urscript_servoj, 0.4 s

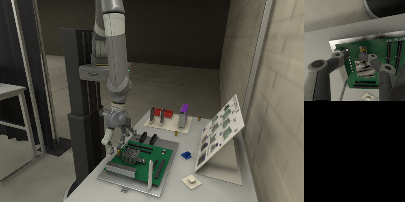R joints 51 43 2 126 -57 11 -76, 315 -342 93, -3 -13 -99, 22 97 -14, 23, tips 0 -26 176, 30 125 157, 0 21 176, -30 124 157. Torso joints 956. Base. Camera 673 -950 566, -29 89 -34, 95 32 3
servoj([0.8954, 0.7552, 0.0395, 2.2056, -0.9925, 0.1980, -1.3349])
rq_move(216)
set_thumb([0.000, -0.026, 0.176])
set_index([0.030, 0.125, 0.157])
set_middle([0.000, 0.021, 0.176])
set_ring([-0.030, 0.124, 0.157])
set_torso([0.956])
set_base([0.000, 0.000, 0.0000])

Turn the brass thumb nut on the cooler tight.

servoj([0.8519, 0.7700, -0.0018, 2.1685, -0.6046, 0.3208, -0.8421])
rq_move(208)
set_index([0.030, 0.124, 0.158])
set_middle([0.000, 0.025, 0.179])
set_ring([-0.030, 0.124, 0.158])
set_base([0.000, 0.000, 0.0003])
